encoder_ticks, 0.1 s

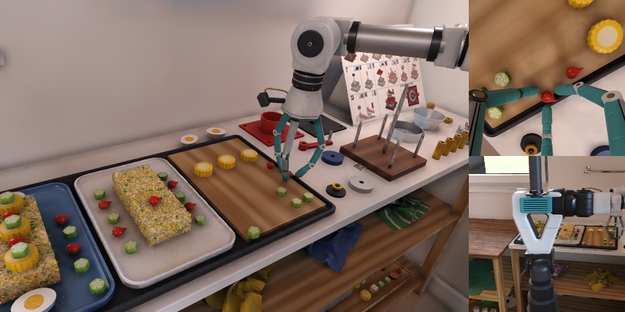R joints 83 73 -84 95 -94 85 -90, 506 -400 29, 0 0 -100, 37 -93 0, 28, tips 0 -20 199, 18 10 200, -18 10 199. Torso joints 277. Camera 112 162 458, 61 -60 -51, -66 -75 9
2997,2881,1093,3134,976,3012,1029,28,0,-20,199,18,10,200,-18,10,199,277

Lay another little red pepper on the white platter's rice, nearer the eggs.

2997,2881,1093,3134,976,3011,1029,25,0,-17,199,16,8,200,-16,9,199,277
